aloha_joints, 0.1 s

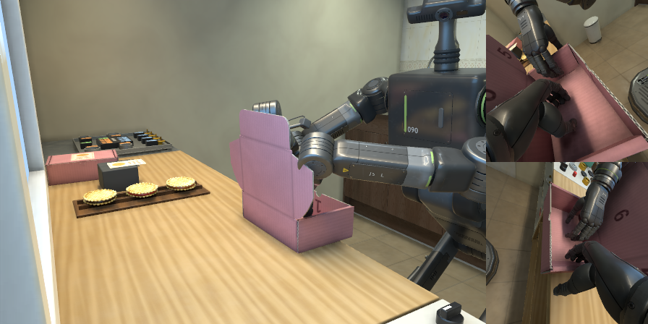R joints 58 25 -36 95 63 -94 -16, 514 -113 882, -8 -10 -99, 48 87 -13, 69, tips 15 7 127, 21 89 126, 4 93 125, -11 94 121, -27 97 106. L joints 79 20 -69 65 101 -75 -49, 548 30 857, -10 -1 -99, -2 100 -1, 42, tips 15 -20 123, 21 -77 125, 4 -76 124, -13 -78 121, -28 -80 109. Torso joints 233. Base. Camera 1045 719 1223, -45 -86 -24, -88 47 -3
[1.372, 0.354, -1.212, 1.129, 1.770, -1.306, -0.861, 0.43, 0.015, -0.020, 0.123, 0.021, -0.077, 0.125, 0.004, -0.076, 0.124, -0.013, -0.078, 0.121, -0.028, -0.080, 0.109, 1.010, 0.441, -0.623, 1.651, 1.106, -1.648, -0.278, 0.72, 0.015, 0.007, 0.127, 0.021, 0.089, 0.126, 0.004, 0.093, 0.125, -0.011, 0.094, 0.121, -0.027, 0.097, 0.106, 0.233, 0.000, 0.000, 0.000]

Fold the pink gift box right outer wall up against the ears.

[1.357, 0.350, -1.222, 1.112, 1.767, -1.312, -0.871, 0.47, 0.015, -0.017, 0.124, 0.021, -0.077, 0.125, 0.004, -0.077, 0.125, -0.013, -0.078, 0.122, -0.028, -0.080, 0.109, 1.045, 0.440, -0.632, 1.565, 1.178, -1.656, -0.483, 0.68, 0.016, 0.009, 0.126, 0.021, 0.088, 0.126, 0.004, 0.091, 0.125, -0.013, 0.091, 0.121, -0.027, 0.096, 0.107, 0.232, 0.000, 0.000, 0.000]
